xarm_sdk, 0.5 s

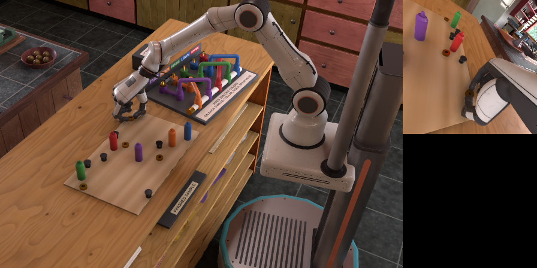R 719 39 5, 2 1 -100, 71 71 2, 6, tips 24 46 154, 25 85 156, 9 61 101, -14 57 90, -30 56 81. Base. Camera 160 1437 1234, 15 -74 -65, -97 -23 5
arm.set_servo_cartesian([719.4, 38.8, 4.7, 178.8, 0.2, 135.0])
arm.set_gripper_position(38)
arm.move_thumb(24.2, 45.8, 153.9)
arm.move_index(25.3, 85.2, 155.7)
arm.move_middle(9.2, 61.2, 100.6)
arm.move_ring(-13.8, 56.9, 90.0)
arm.move_little(-29.8, 55.8, 80.7)
base.move(0.0, 0.0, 0.0)

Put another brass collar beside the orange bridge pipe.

arm.set_servo_cartesian([707.3, 3.8, 44.5, 178.8, 0.2, 135.0])
arm.set_gripper_position(0)
arm.move_thumb(26.4, 60.8, 148.1)
arm.move_index(28.3, 71.2, 149.7)
arm.move_middle(9.3, 61.4, 92.1)
arm.move_ring(-13.6, 58.2, 82.2)
arm.move_little(-29.8, 57.9, 75.4)
base.move(-0.2, 0.0, 0.0)
